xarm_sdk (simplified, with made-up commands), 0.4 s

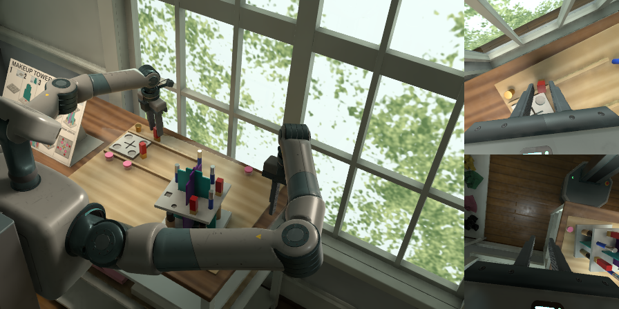R 492 -482 278, -10 -1 -100, 0 100 -1, 36. L 829 213 69, 8 -3 -100, -30 -95 0, 40. Base. Camera -517 -853 1372, 68 36 -64, 50 -86 5
right.set_servo_cartesian([492.2, -481.8, 278.1, -179.6, -5.7, -179.8])
right.set_gripper_position(238)
left.set_servo_cartesian([828.6, 213.2, 69.0, 179.9, -5.0, -17.5])
left.set_gripper_position(268)
base.move(0.0, 0.0, 0.0)

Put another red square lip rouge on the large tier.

right.set_servo_cartesian([492.3, -481.8, 278.0, -179.6, -5.7, -179.8])
left.set_servo_cartesian([829.0, 213.1, 72.0, 179.9, -5.0, -17.4])
left.set_gripper_position(82)
